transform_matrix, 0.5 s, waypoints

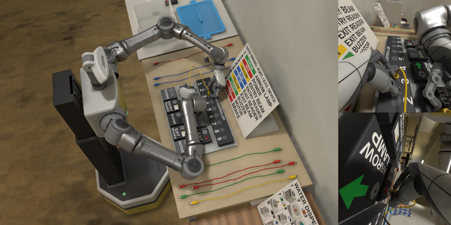R 508 75 876, 48 73 -49, -84 54 -1, 0, tips 18 40 123, 18 64 124, 7 49 68, -11 47 60. L 600 6 870, -61 -11 -78, -25 96 7, 1, tips 18 -39 121, 19 -63 123, 7 -48 68, -11 -47 60. Base. Camera 315 -1079 2399, 2 56 -83, 97 -22 -13
right matrix: -0.259 -0.839 0.479 0.508 -0.418 0.544 0.728 0.075 -0.871 -0.012 -0.491 0.876; gripper: 0.000; thumb: 0.018 0.040 0.123; index: 0.018 0.064 0.124; middle: 0.007 0.049 0.068; ring: -0.011 0.047 0.060
left matrix: -0.750 -0.254 -0.610 0.600 -0.240 0.965 -0.106 0.006 0.616 0.067 -0.785 0.870; gripper: 0.001; thumb: 0.018 -0.039 0.121; index: 0.019 -0.063 0.123; middle: 0.007 -0.048 0.068; ring: -0.011 -0.047 0.060
base: 0.000 0.000 0.000

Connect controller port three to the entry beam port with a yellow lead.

right matrix: -0.262 -0.839 0.477 0.508 -0.423 0.544 0.724 0.075 -0.867 -0.012 -0.498 0.871; thumb: 0.021 0.064 0.112; index: 0.023 0.040 0.109; ring: -0.011 0.047 0.059
left matrix: -0.751 -0.253 -0.610 0.600 -0.241 0.965 -0.104 0.007 0.615 0.069 -0.785 0.864; gripper: 0.000; thumb: 0.017 -0.061 0.112; index: 0.024 -0.042 0.110; ring: -0.011 -0.046 0.060
